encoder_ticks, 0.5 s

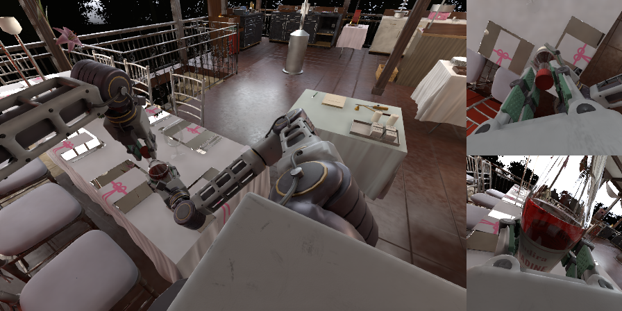R joints 51 71 -95 123 142 82 -73, 557 -367 157, 93 -36 -5, -34 -93 16, 68. L joints 98 -16 -86 63 -93 79 -150, 513 -321 326, 19 -24 -95, -77 -64 1, 30. Torso joints 349. Camera 71 -77 682, 38 -65 -66, -86 -51 0
2623,2854,965,3450,3666,2985,1216,68,3165,1861,1068,2770,995,2945,345,30,349

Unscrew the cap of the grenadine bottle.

2623,2852,967,3452,3667,2994,1210,59,3165,1862,1069,2774,991,2945,605,0,349
